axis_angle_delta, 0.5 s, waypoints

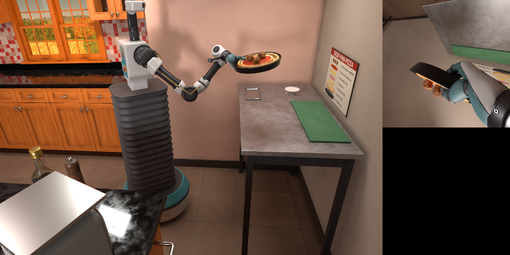R 464 -549 377, 15 -90 41, 26 -37 -89, 30, tips 15 35 121, 22 79 125, 4 80 125, -12 80 122, -27 75 109. Base. Camera -384 -1764 740, 34 82 -46, 91 -41 -5

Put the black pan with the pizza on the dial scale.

position: -0.2 0.0 0.4; rotation: -0.66 -0.71 0.23 1.7; gripper: 1.4; thumb: 0.1 0.9 -0.2; index: -0.1 -2.1 -0.4; middle: 0.0 -1.5 -0.4; ring: 0.0 -0.5 -0.1; little: 0.0 -0.3 0.0
base: 0.5 -0.5 -0.9
